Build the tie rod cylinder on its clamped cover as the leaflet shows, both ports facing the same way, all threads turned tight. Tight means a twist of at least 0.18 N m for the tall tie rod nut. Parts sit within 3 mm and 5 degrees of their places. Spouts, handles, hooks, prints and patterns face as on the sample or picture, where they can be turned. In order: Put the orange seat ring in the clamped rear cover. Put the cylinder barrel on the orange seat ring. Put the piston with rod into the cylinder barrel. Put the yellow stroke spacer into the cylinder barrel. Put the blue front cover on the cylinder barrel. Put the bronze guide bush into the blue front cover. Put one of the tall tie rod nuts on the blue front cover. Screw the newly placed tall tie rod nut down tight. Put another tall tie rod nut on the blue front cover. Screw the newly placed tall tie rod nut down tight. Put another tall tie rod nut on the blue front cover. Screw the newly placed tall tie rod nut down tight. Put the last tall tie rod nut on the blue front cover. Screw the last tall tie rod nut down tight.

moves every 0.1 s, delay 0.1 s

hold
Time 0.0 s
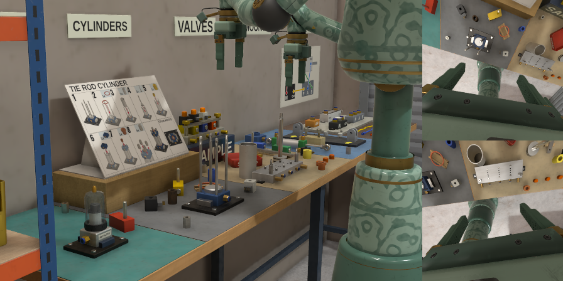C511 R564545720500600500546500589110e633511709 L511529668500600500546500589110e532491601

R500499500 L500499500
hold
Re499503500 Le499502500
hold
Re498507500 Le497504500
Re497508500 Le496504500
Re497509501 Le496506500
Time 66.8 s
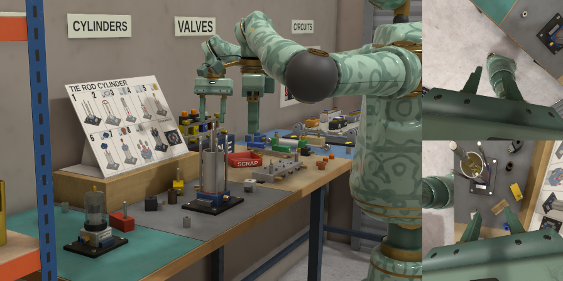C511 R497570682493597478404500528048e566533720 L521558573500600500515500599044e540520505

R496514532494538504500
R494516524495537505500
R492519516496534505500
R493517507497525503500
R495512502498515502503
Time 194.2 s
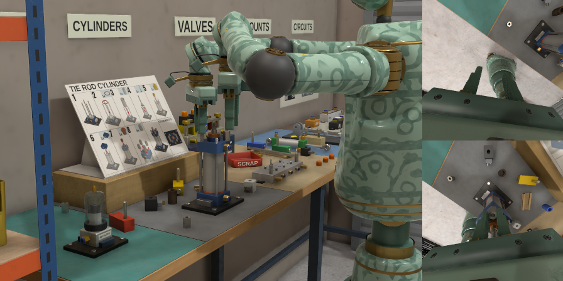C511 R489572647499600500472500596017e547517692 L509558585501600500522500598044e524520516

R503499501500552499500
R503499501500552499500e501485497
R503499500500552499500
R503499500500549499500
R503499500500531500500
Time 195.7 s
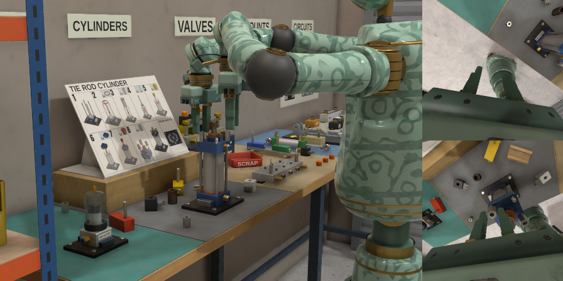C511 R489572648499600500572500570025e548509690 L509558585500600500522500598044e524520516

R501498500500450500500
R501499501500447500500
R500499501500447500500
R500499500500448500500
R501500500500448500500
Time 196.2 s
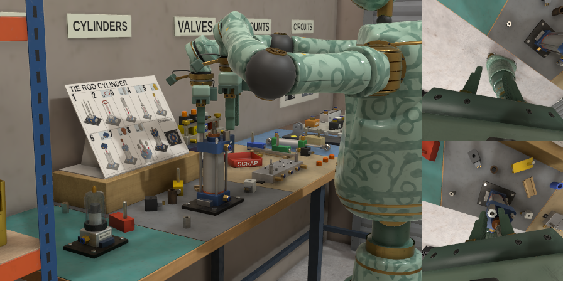C511 R489571648499600500489500599025e547515692 L509558585500600500522500598044e524520516

R501500500500448500500
R501500500500448500500
R501500499500448500500e500507499
R500499499500447501500
R500499500500447501500
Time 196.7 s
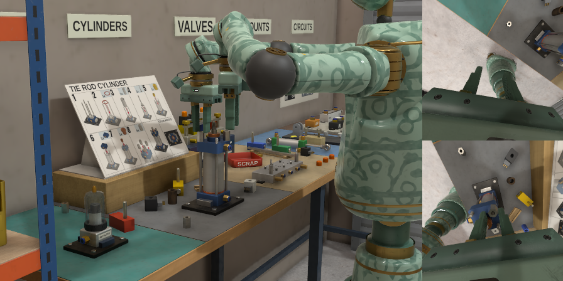C511 R489571648500600500413500549025e547521692 L509558585500600500522500598044e524520516

R501500500500448500500
R501500500501448500500
R500499500501448500500
R501500500500448500500
R501500500500447500500
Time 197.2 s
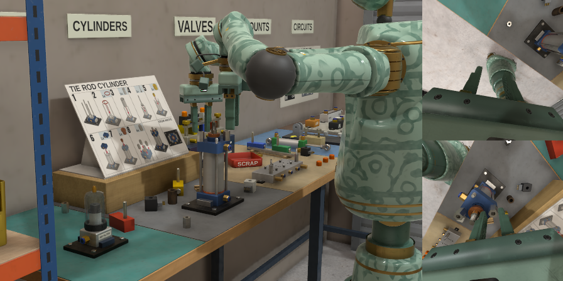C511 R489571648500600500409500458025e547526691 L509558585500600500522500598044e524520516

R501501500500447500500
R500501500500448500500
R500501500500448500500
R500500500500448501500
R501500500500451501500
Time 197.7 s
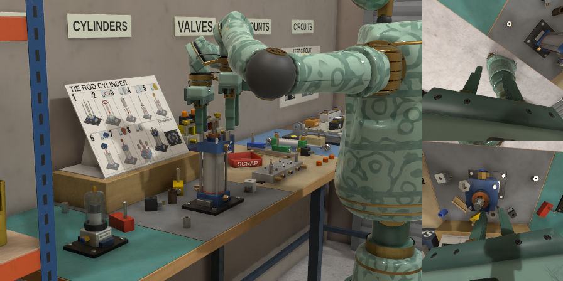C511 R489571648500600500482500402025e547531689 L509558585500600500522500598044e524520516

R501500500500468500500
hold
hold
R501500500500500500482
hold
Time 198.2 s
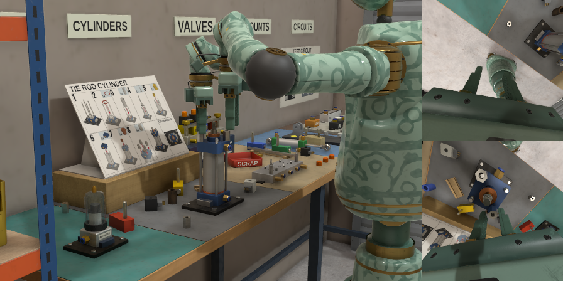C511 R489572648500600500519500402025e547534688 L509558585500600500522500598044e524520516

hold
R500499500
R500499500500504500500
R500499500500522500500
R500499500500542500500
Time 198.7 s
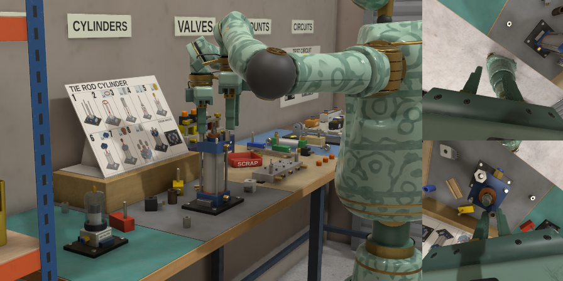C511 R489572648500600500514500401017e547534688 L509558585500600500522500598044e524520516

R500499500500552500500
R500499501500554500500
R500499501500553500500
R500499501500554500500
R501499501501554500500
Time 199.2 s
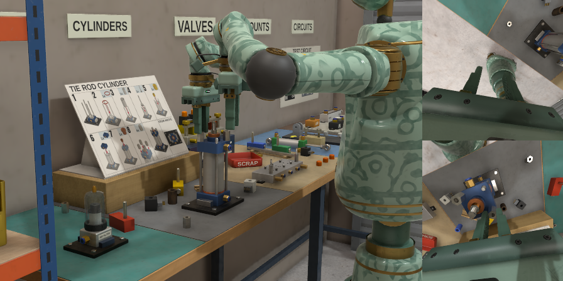C511 R489572647500600500429500429017e547529690 L509558585500600500522500598044e524520516

R501499501501554500500
R501499502501554500500
R501499502500554500500
R502499502500553500500
R502499502500554500500
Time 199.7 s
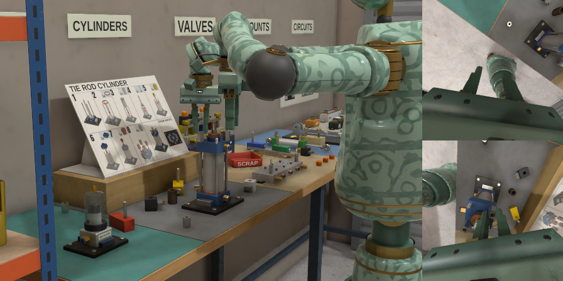C511 R489572647499600500402499519017e547524691 L509558585500600500522500598044e524520516

R502499502500554499500
R502499502500554499500
R502499501501555499500
R503499501501555499500
R503499501500555499500
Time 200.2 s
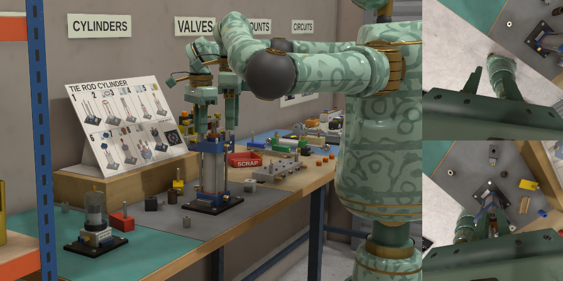C511 R489572647499600500460499592017e547518692 L509558585500600500522500598044e524520516

R503499501500552500500
R502499501500534500500
R501499501500515500500
hold
hold
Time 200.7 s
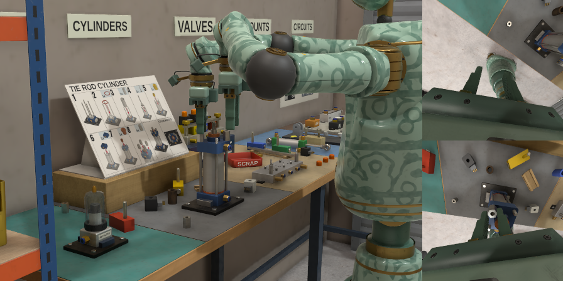C511 R489572647499600500517500599019e547514692 L509558585500600500522500598044e524520516

R500499501500501500510
R500499501500501500506
hold
hold
hold
hold
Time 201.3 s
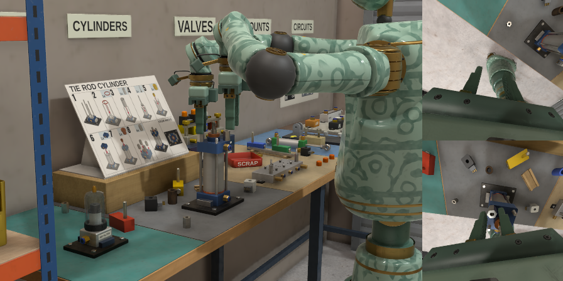C511 R489572648499600500518500598025e547514692 L509558585500600500522500598044e524520516

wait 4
R500500500
hold
hold
hold
R501492500 L497506502500498500500
R501484500 L492514505500496500500
R501473500 L484525510500493500500
R502468502 L477535514500490500500
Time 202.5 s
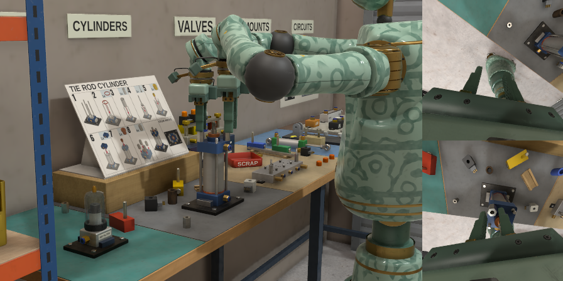C511 R489569648499600500518500598025e547513691 L508561586501600500519500598044e523522517

R508475509 L473543517500489501500
R516486518500499499500 L471545518500488501500
R526494530e513487542 L471546518500487501500
R533498538500499500500 L471546518500487501500
R538499543500498500500 L471546518500488501500
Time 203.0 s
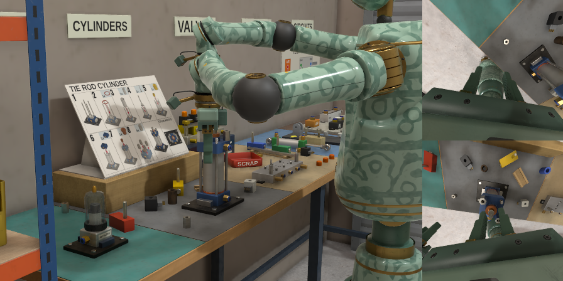C511 R495558655499600500517500598025e551505701 L494582594501600500499500600044e518534526

R539499543500498499500 L471546518500488501500e496529527
R539499543 L474546516500487501500e498529526
R538499543500499498500 L479544513500488501500
R539500543500498498500 L487534508501491502500
R539499543500498499500 L494522503501495502500
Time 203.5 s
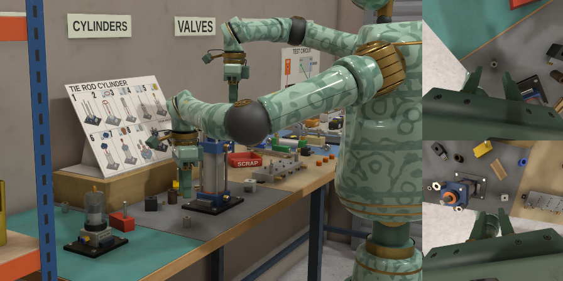C511 R514558677499600500515500599025e566502728 L480607603502600499476501597044e515548540

R538499541 L499511500
R534499538500499499500 L501503500500499501500
R525500529
R516500519
R508500508
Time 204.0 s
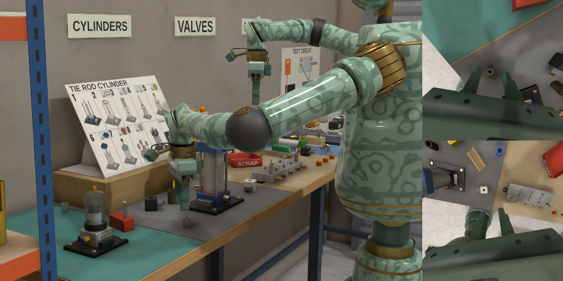C511 R532558697499600499512501599025e586504745 L479613604500600500472500596044e516551542

R503500502
R501500500 L500500500
hold
L501500500500500500494
L503504500
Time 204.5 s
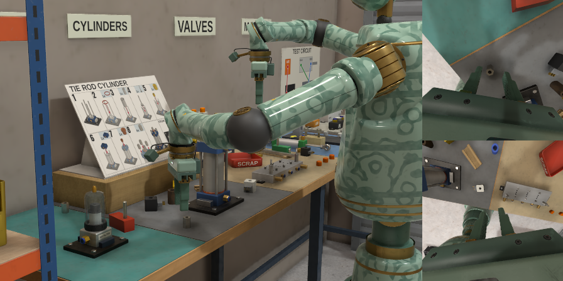C511 R534558699500600500512500599025e589504747 L479613604500600500472500596044e516551542

L506509500500499500495
L509513500
L509515500
L506514499
L502510500
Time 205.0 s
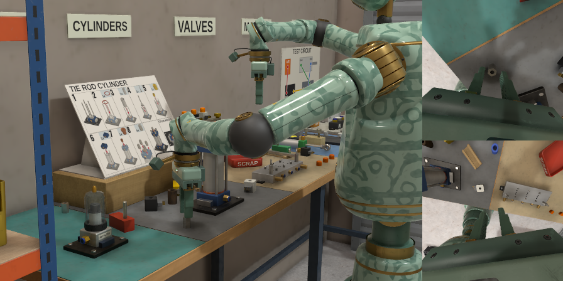C511 R534558699500600500512500599025e588504746 L482619604500600500471500596032e517553541

L501506500
hold
hold
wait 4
L500499499
hold
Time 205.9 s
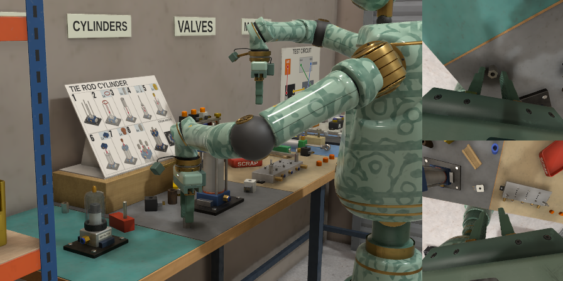C511 R534558699500600500512500599025e588504746 L482621604500600500471500596032e518555541

L500499500
hold
L500499500500500500468
hold
hold
hold
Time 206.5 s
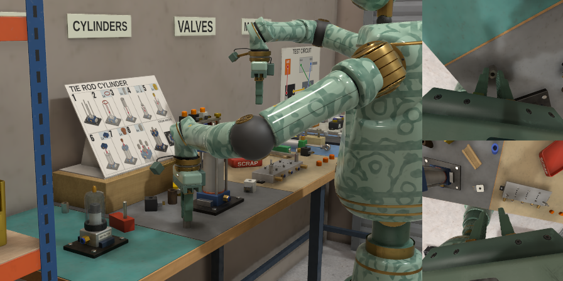C511 R534558699500600500512500599025e588504746 L482621604500600500471500596017e518555541

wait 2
L501493500
L501484501
L502472503500501500500
L504463507500502499500
L508457516500503499500
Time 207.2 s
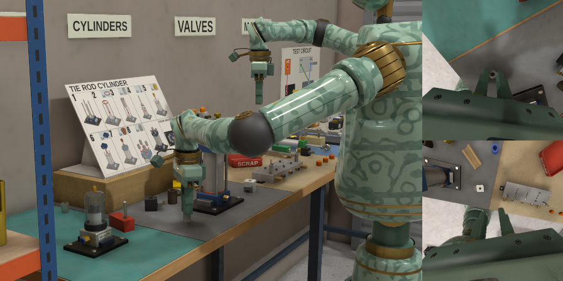C511 R533558699500600500512500599025e588504746 L483614604500600500471500596017e517552540

L512456525500503499500
L514456531500503500500
L515456532500503500500
L516456532500504500500
L515456532501504499500
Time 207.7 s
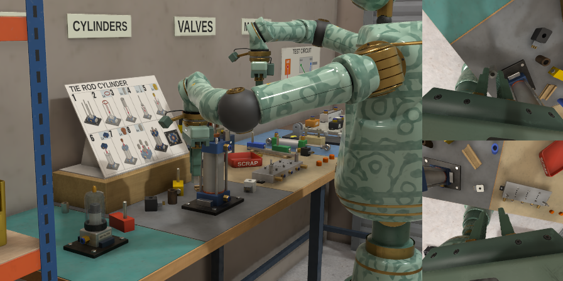C511 R533558699500600500512500599025e588504746 L488592617500600500476500597017e511540548

L515456531501503499500
L515456531500503500500e494472529
L515458530500504500500
L514462529500503500500
L511473523500503500500
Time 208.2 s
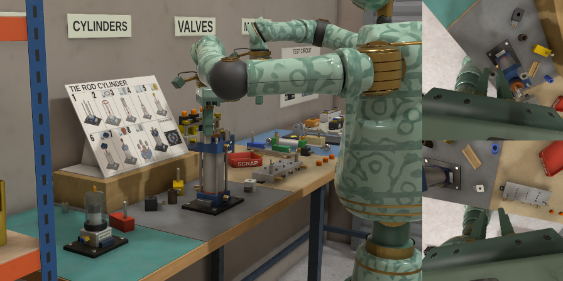C511 R533558699500600500512500599025e588504746 L496569633500600500483500599017e507525562

L508487516
L504501509501502500500
L502509504
L501508501500501500500
hold
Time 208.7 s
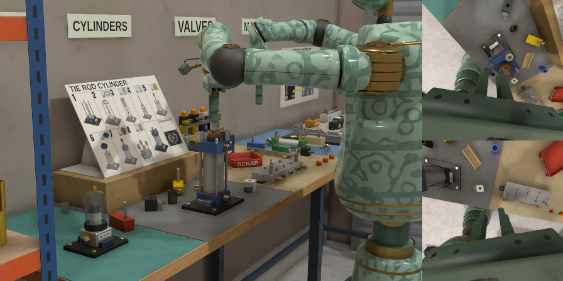C511 R533558699500600500512500599025e588504746 L499564641500600500487500599017e507521569

hold
L500499499
hold
hold
L502500500
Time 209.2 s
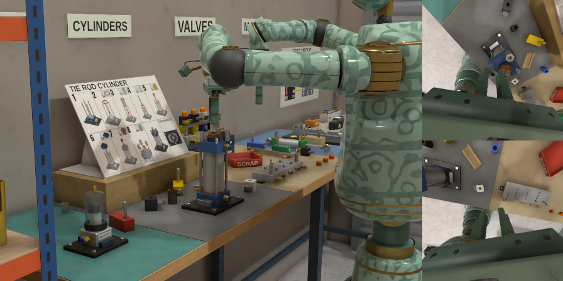C511 R533558699500600500512500599025e588504746 L499565641500600500487500599017e507521569

L504501500
L506502500
L505502500
L503504500
L502506500
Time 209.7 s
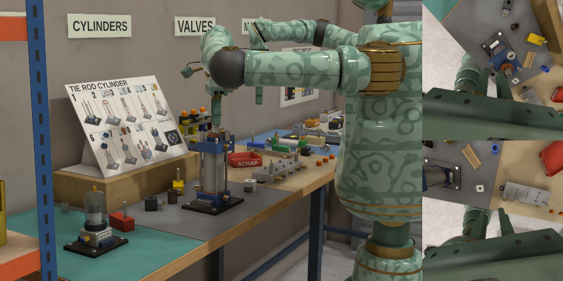C511 R534558699500600500512500599025e588504746 L501566641500600500487500599017e507521569

L501507499
L501508499e500509501
L500508500
L500508500
L501507500
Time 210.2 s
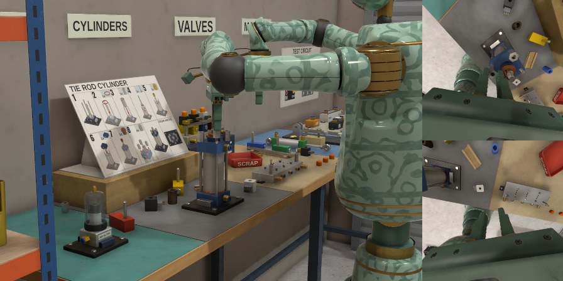C511 R534558699500600500512500599025e588504746 L501570641500600500487500599017e507525569

L501506500
hold
L500501500
hold
hold
L500501499499522501500
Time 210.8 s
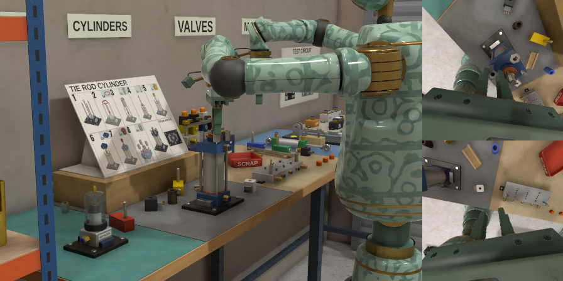C511 R534558699500600500512500599025e588504746 L501572641500600500487500599017e507526569

L500501499499543501500e502516503
L500501499499552500500
L500501499500553500500
L500501499499554500500e503519505
L500501499499554500500
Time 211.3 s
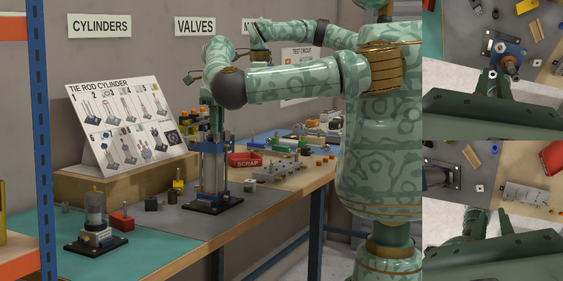C511 R534558699500600500512500599025e588504746 L501572641500600500560500580017e508533570

L500501499499553500500
L500501499500553500500e501505502
L500501499500554500500e500501501
L500501499499554500500e500500501
L500501499499553500500e500500501
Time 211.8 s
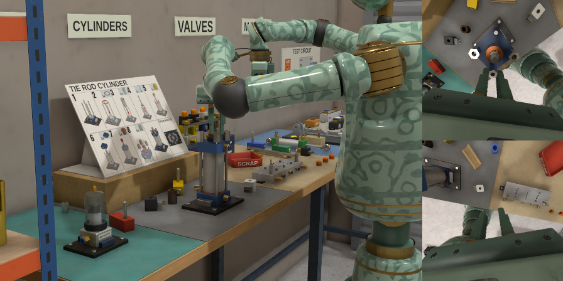C511 R534558699500600500512500599025e588504746 L501572641500600500600500496017e509538572

L500501499499553500500e500500501
L500501499499554500500e501502501
L500501499499554500500e500500500
L500501499499554500500e500499500
L500501499499553500500e500499500
